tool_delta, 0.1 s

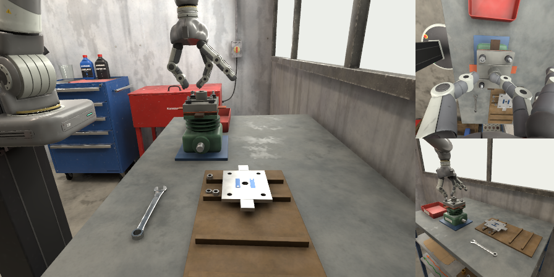R -52 87 756, 0 100 -1, 99 0 -10, 22, tips 0 -24 176, 30 124 157, 0 21 178, -30 125 157. Camera 308, -2 35 94, 100 5 0

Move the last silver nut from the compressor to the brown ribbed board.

R531494509500501484500t500501500i500500500m500499500r500500500
